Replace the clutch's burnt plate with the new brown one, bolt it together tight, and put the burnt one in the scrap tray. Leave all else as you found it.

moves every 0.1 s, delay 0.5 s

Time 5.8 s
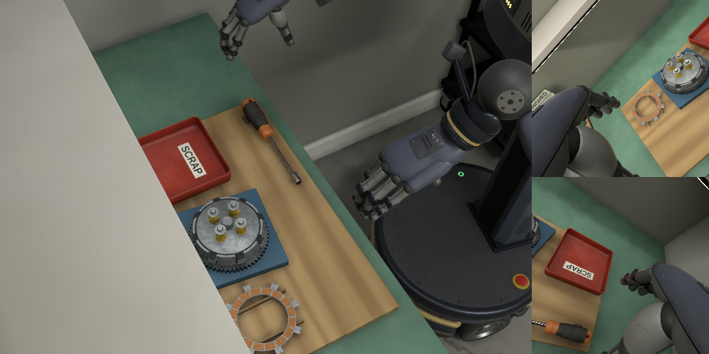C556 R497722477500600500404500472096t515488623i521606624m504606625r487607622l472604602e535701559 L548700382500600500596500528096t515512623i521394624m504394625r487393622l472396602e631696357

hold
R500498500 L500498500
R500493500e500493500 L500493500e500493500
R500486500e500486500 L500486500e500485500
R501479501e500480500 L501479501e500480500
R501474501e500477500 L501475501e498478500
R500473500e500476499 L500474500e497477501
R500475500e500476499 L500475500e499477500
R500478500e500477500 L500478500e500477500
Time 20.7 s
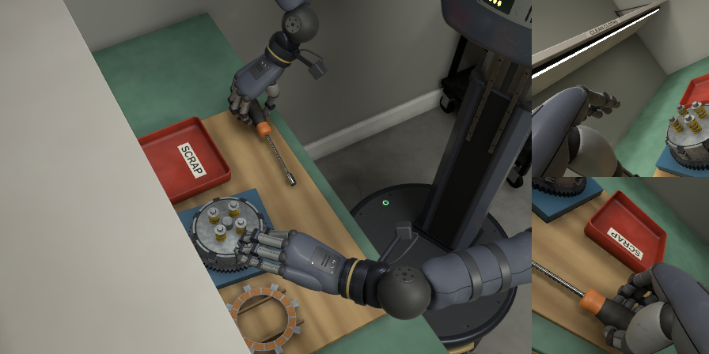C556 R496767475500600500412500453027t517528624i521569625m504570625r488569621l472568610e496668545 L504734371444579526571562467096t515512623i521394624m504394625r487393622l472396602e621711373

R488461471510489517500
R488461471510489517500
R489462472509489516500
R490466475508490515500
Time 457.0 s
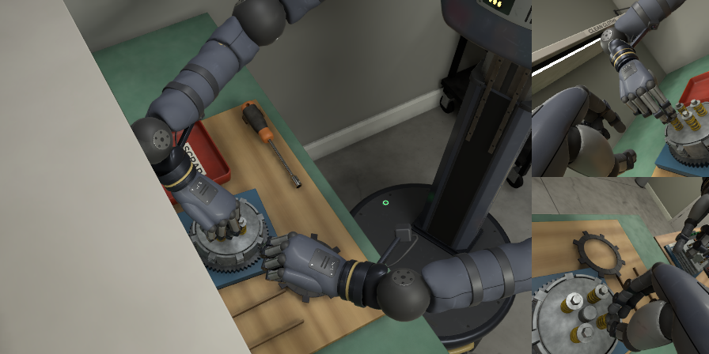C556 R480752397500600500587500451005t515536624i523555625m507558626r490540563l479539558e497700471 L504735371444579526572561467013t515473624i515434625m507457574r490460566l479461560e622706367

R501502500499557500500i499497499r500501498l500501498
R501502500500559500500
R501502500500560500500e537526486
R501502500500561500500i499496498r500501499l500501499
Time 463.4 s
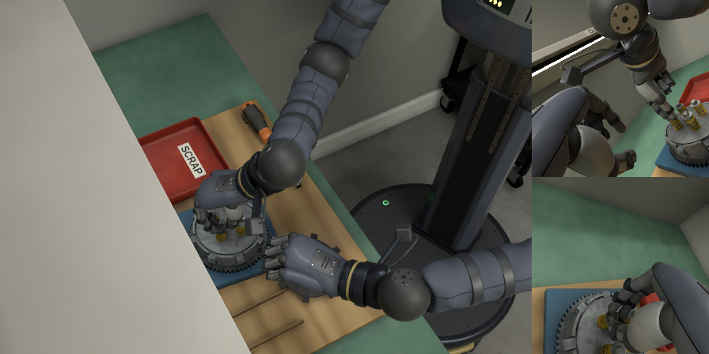C556 R480752397500600500403500523008t513535624i524557625m506559626r490543556l478542551e527724466 L504735371444579526572561467013t515473624i515434625m507457574r490460566l479461560e622706367

R500499500500469500500t501499501r500499504l501498505
R499499501500454500500t501499501r500499503l500500504
R499500502500444500500r500497504l500499503e472497550
R500499501500439500500t500499500r500498504l500500502
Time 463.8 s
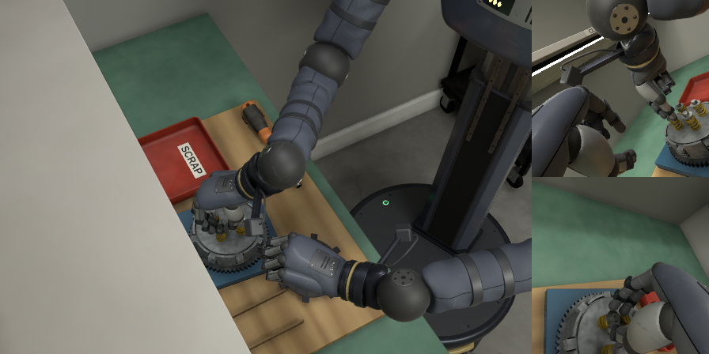C556 R480752397500600500403500523013t513533624i524560625m506563626r490543556l478542551e527724466 L504735371444579526572561467013t515473624i515434625m507457574r490460566l479461560e622706367

R500499500499439500500
R500500500499440499500r500500502l501500502
R500499500499442499500r500500502
R499498500499445499500l500500502
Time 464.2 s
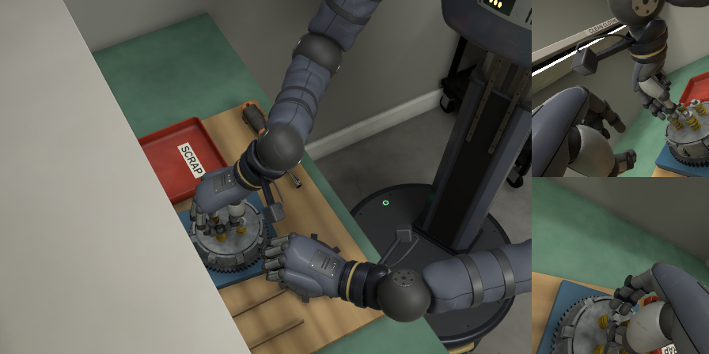C556 R480751397500600500402500481016t515532624i524562625m506563626r490541560l478540555e523726477 L504735371444579526571562467013t515473624i515434625m507457574r490460566l479461560e622706367

R499499500499447499500r500501501l500500502
R499499500499446499500r500501501
R499499499499445499500
R500499499499443499500
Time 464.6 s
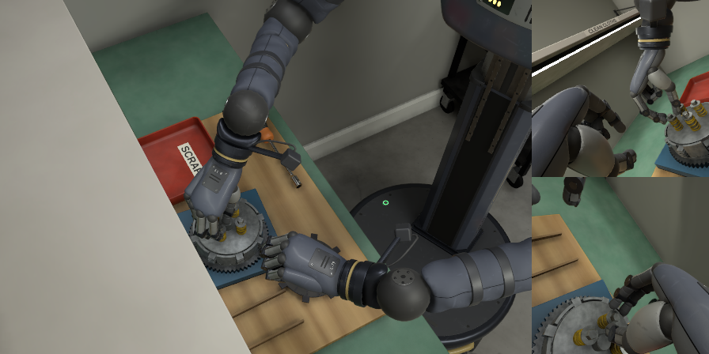C556 R480752397500600501452501412016t515531625i524562625m506563626r490539564l478540557e509719494 L504735371444579526572561467013t515473624i515434625m507457574r490460566l479461560e622706367

R500499499499441500500t500503500i500499501m500497500
R500500499499450500500t500506500i500497501m500495500
R501501499500464500500i500496500m500494500
R501502501501488500500t500501500i500498500m500499500
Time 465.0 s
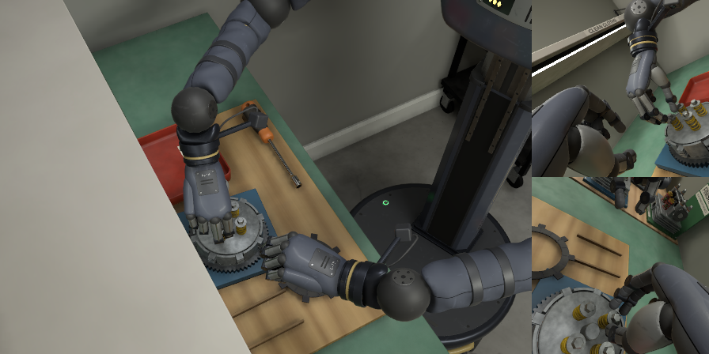C556 R480752397500600501529501404017t515531624i524562625m506563626r490540566l478539559e499709492 L504735371444579526572561467013t515473624i515434625m507457574r490460566l479461560e622706367

R500501501500513500500t500505498i499498499m500499499r500500499l501500499
R500502501500536501500t501511496i499496498m500497497r500500497l501500498
R500502501500552501500t502515495i499494498m500494497l501500497
R501501501500558500500r500500497
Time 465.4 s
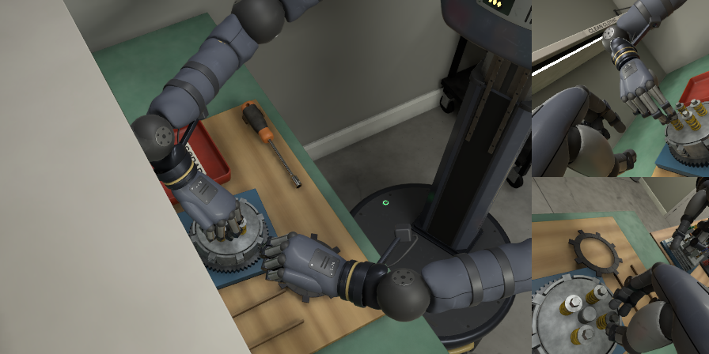C556 R480752397500600500589500454012t515533625i524561626m506560626r490540566l478540560e497699471 L504735371444579526572561467013t515473624i515434625m507457574r490460566l479461560e622706367

R502501500500559500500t502511496i500497499r500500497l500500498e518532544
R501501500500558500500t502511497i499497499m499492497r500500497l500500498e527535531
R501501500499558500500t503512496i499497499m499491496r500500497l500500498
R501501500499557500500r500500497l500501498
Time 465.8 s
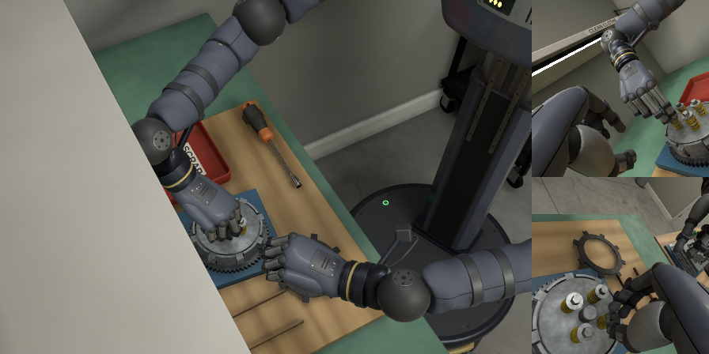C556 R480752397500600500583500445008t514535624i523558625m506558625r490540565l479540559e497701474 L504735371444579526572561467013t515473624i515434625m507457574r490460566l479461560e622706367

R501501500500558500500e532526494
R501501500500559500500i500496499m500492497r500501497l500501498
R501501500500561501500
R501501500500562501500
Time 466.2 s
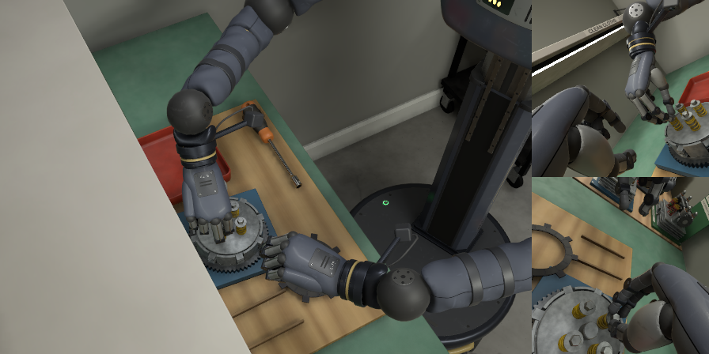C556 R480752397500600501515501401006t514537624i523556624m506559625r490540561l479540556e503714492 L504735371444579526572561467013t515473624i515434625m507457574r490460566l479461560e622706367

R501502500500562500500r499501499l500501498e520501454
R501501500500556500500t501507498i499498499m499495498r500501500l500500499e508492458
R500501500501544500500t500501500i500499500m500499500r500500501l500500501
R500500500501523500500t500498500i500501500m500501500r500499501
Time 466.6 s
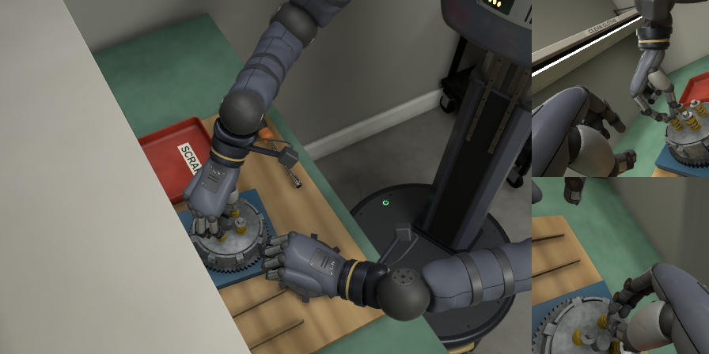C556 R480752397501600500437501423006t514537624i523556625m506559625r490540558l479541553e516724491 L504735371444579526572561467013t515473624i515434625m507457574r490460566l479461560e622706367

R500499500500497500500t500497500i500503500m500503500
R500498501499473500500t500497500i500504500m500504500
R499498501499455500500e479502543
R499499501500444500500i500503500r500500501l500499501
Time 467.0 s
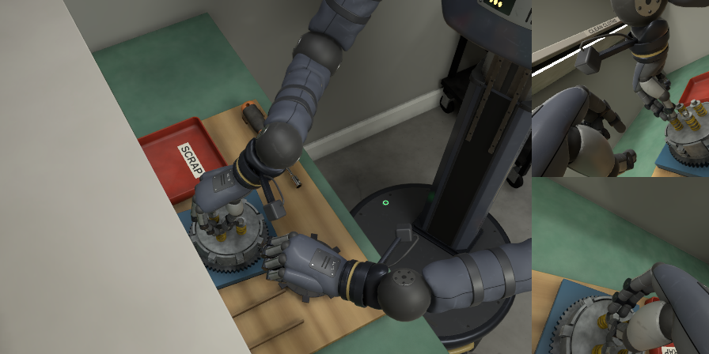C556 R480752397500600500400500497005t514537624i524556625m507559626r490541557l478542551e525726473 L504735371444579526572561467013t515473624i515434625m507457574r490460566l479461560e622706367

R500500501500440500500t501498500r500500504
R500499500499439500500i500502500m500500499r500499504l501498503
R500499500498440500500r500498503l501498503
R500499500498442499500t500499501i500501501m500499500r500500502l501498503
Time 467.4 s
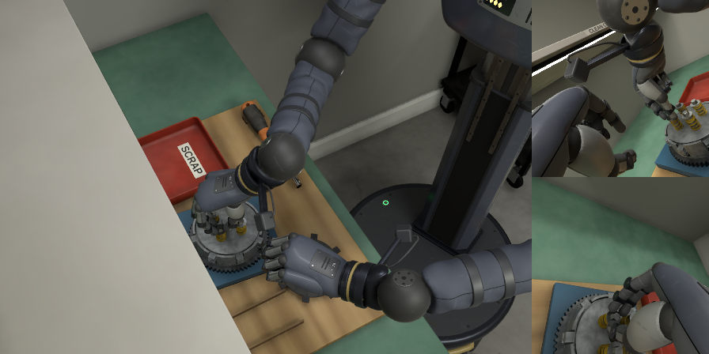C556 R480752397501600500400501499011t514534624i524559625m506562626r490540558l478541553e525725473 L504735371444579526571562467013t515473624i515434625m507457574r490460566l479461560e622706367

R499498500499445499500r500500502l500500502
R498498500499447500500r500500502l500500502
R499499499499447500500r500500502
R499499499499447499500l500500502
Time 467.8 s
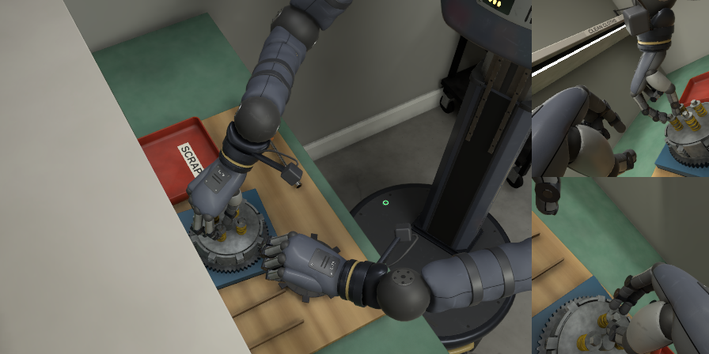C556 R480752397500600502434501425015t515532624i524561625m506564626r490540561l478540554e512722491 L504735371444579526572561467013t515473624i515434625m507457574r490460566l479461560e622706367

R500499499499445499500r500501501
R500499499500442500500t500503500i500497500m500498500r500501501
R501500499500449500500t500506500i500494500m500494500
R500501499500462500500t500506500i500494500
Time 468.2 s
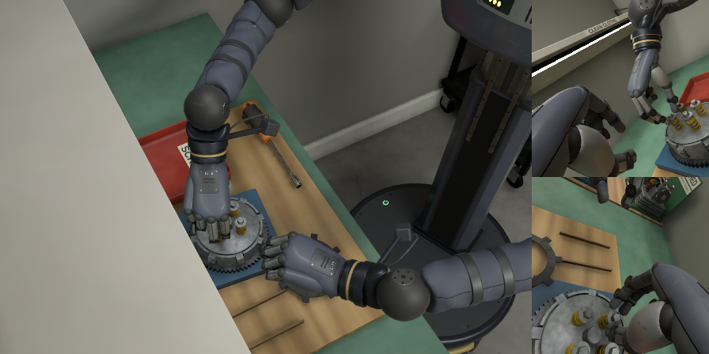C556 R480752397499600501510501400017t515531625i524563626m506563626r490539564l479539558e501711495 L504735371444579526572561467013t515473624i515434625m507457574r490460566l479461560e622706367

R500502501500485500500t501503499i500498499m500499499
R500501501500510500500t500507497i499498498m500499498r500500499l501501499
R500502501500534500500t500511496i499497498m500497498r500500497l501501497
R500502501500551500500t501513496i499496499m499495498
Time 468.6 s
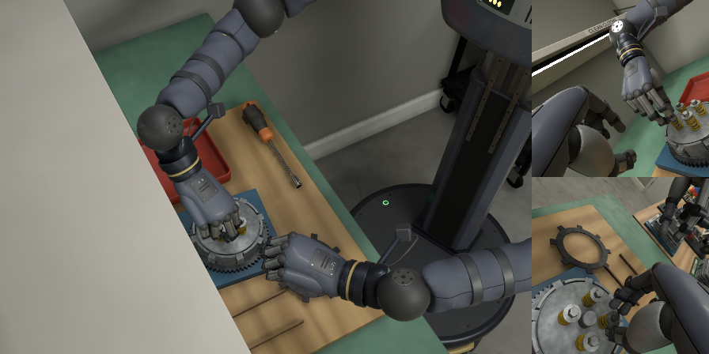C556 R480752397500600500579501438015t515532625i524562626m506562626r490540565l478539559e497702477 L504735371444579526572561467013t515473624i515434625m507457574r490460566l479461560e622706367

R501501501500559500500t502513496i499496499m499494497r500500497l501500497
R502501500500559500500t503513496m499493497r500500497l500500498e516531547
R502502500500558500500t504512496i499494498m500492496l500500498e525534533
R501501500500558501500r500500497l500500498
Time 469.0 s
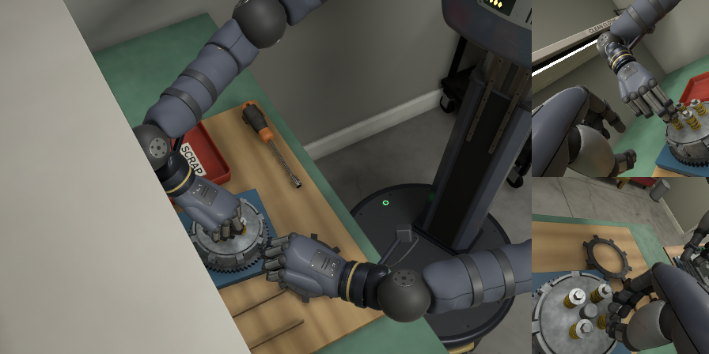C556 R480752397500600500591500460008t515535625i523557625m506559625r490540566l479539559e497698469 L504735370444579526571562467013t515473624i515434625m507457574r490460566l479461560e622706367

R501501500500557501500e527526510
R501501500499557501500t505512496r500501497l500501498
R501501500499559500500
R501501500500561500500
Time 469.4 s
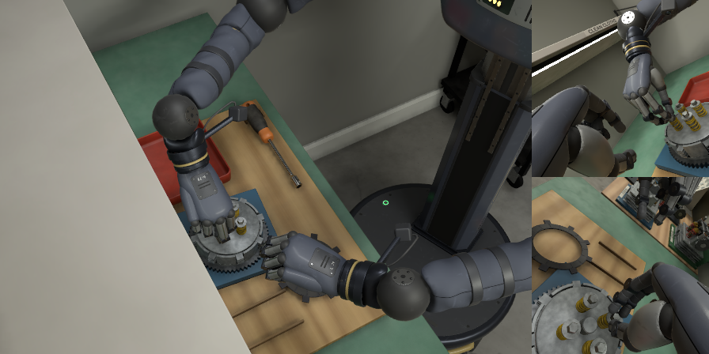C556 R480752397500600501537501407006t513537624i523556625m506559625r490540562l479539556e500709489 L504735371444579526572561467013t515473624i515434625m507457574r490460566l479461560e622706367

R501501500500562501500r499501499l500501498
R501502499501562501500e523503454
R501501500501557500500e510493456
R500501500500545501500t505512496r500501499
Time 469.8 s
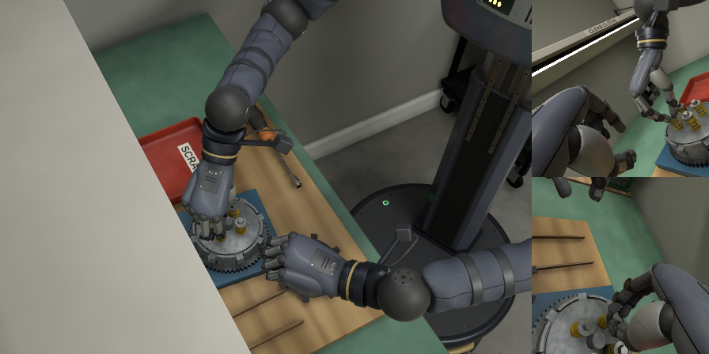C556 R480752397500600500457501410005t514537624i523556625m506559625r491540559l479540553e511721494 L504735371444579526572561467013t515473624i515434625m507457574r490460566l479461560e622706367

R500501500500530501500
R501501500500515500500
hold
R500501500
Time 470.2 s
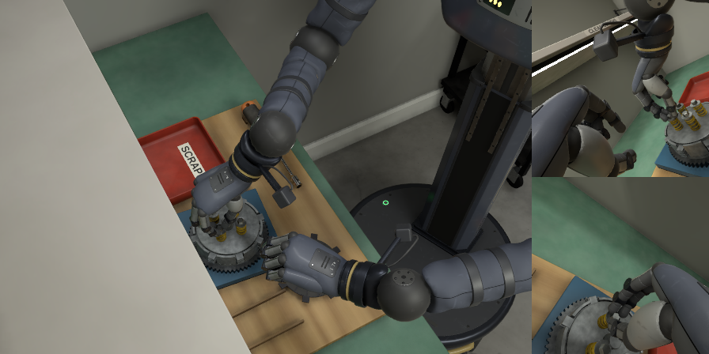C556 R480752397501600500403501476006t514537624i523556625m506559625r490542557l478541551e524727478 L504735371444579526571561467013t515473624i515434625m507457574r490460566l479461560e622706367

hold
Rt503507498i499496499m500495498
Rt500501500i500499500m500499500
Rt500499500i500501500m500501500
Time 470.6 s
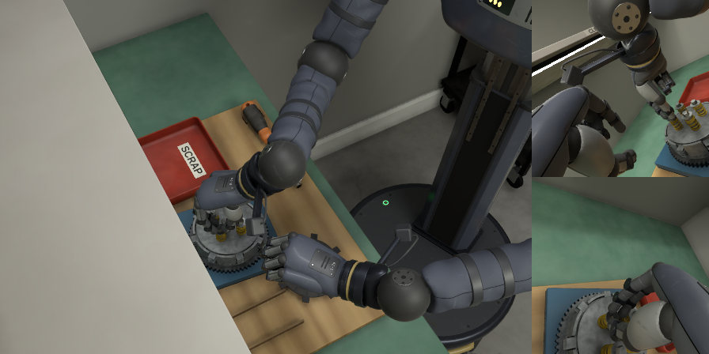C556 R480752397500600500403500523006t515537624i523556625m506559625r490542556l478541551e527724467 L504735371444579526572561467013t515473624i515434625m507457574r490460566l479461560e622706367

R500501500t500497500i500503500m500503500
Rt500497500i500504500m500504500
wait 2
Ri500503501
R500499500500496500500
R500498500500485500500
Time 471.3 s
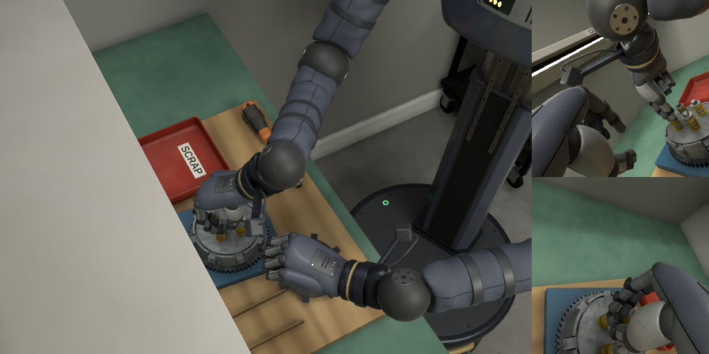C556 R480752397500600500403500523009t514535624i523558625m506561626r490542556l478541551e527724466 L504735371444579526572561467013t515473624i515434625m507457574r490460566l479461560e622706367

R499498500500471500500e486503529
R499499501500455500500t500498500r500500503l500500503
R500499501500444500500r500499504l500499503
R500500501499440500500r500498507l501498506
R500499500499439500500t501499500i500501500l500499504e466482544
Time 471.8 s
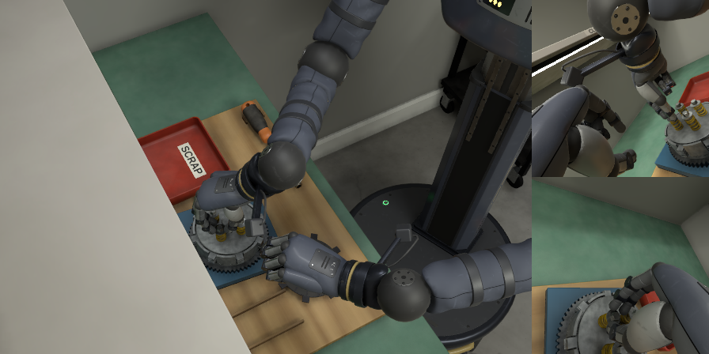C556 R480752397500600500402500521014t514534624i523561625m506563626r490542556l478541551e527724467 L504735371444579526572561467013t515473624i515434625m507457574r490460566l479461560e622706367

R500499500499440500500r500499505l500500503
R499499500499442499500r500500502l500500502
R499499500499445499500r500500502
R499498500499447499500
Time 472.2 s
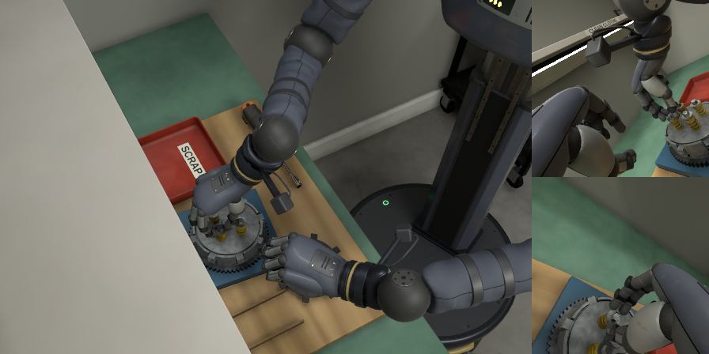C556 R480752397500600501407501462015t514532624i523562625m506563626r490542559l478541553e519725482 L504735371444579526571562467013t515473624i515434625m507457574r490460566l479461560e622706367

R499498500499447499500l501500501
R499499499499447499500
R500499499499445499500
R501499499500442500500i500499500m500498499
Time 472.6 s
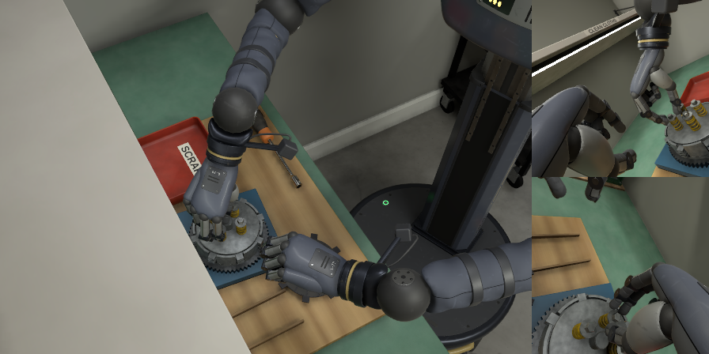C556 R480752397500600502469501405017t515531624i523563625m506563626r490540565l478540558e505716496 L504735371444579526572561467013t515473624i515434625m507457574r490460566l479461560e622706367

R501499499500448500500t500504500i500495500m500494499
R500501499500460500500
R500502500500482500500t500504500i500495500m500495500
R500501501500508500500t500501500i500499500m500501500
